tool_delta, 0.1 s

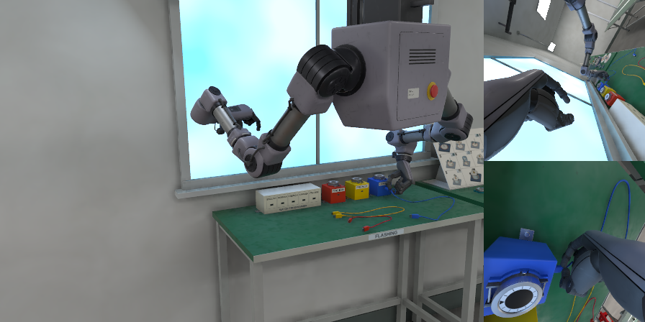R 607 525 1745, -77 61 -20, 64 70 -31, 0, tips 13 39 109, 21 51 110, 5 44 71, -11 41 63, -27 38 56. L 32 217 1575, 39 69 60, -83 55 -8, 11, tips 15 -28 125, 22 -65 126, 5 -43 74, -11 -40 66, -27 -37 60. Base. Camera 555, -1 21 98, 100 4 0

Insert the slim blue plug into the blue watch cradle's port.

R503498500t503506497i500494497m500500499r500500499l500500500 L499500500500500500499t501500499i500500500m500500500r500500499l500500500 B500500500
